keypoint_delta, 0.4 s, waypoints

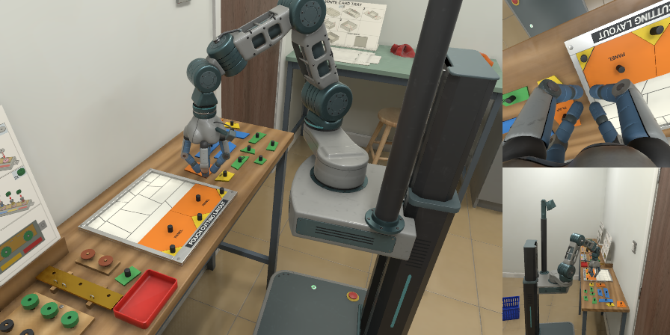R -106 565 908, -1 100 0, -100 -1 -4, 22, tips 0 -20 157, 21 0 157, 0 21 157, -20 0 158. Base. Camera 634, 2 53 85, 100 -3 0

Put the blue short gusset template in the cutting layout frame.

R524499625499501475504501528t500500500i500500500m500500500r500500500 B500500500
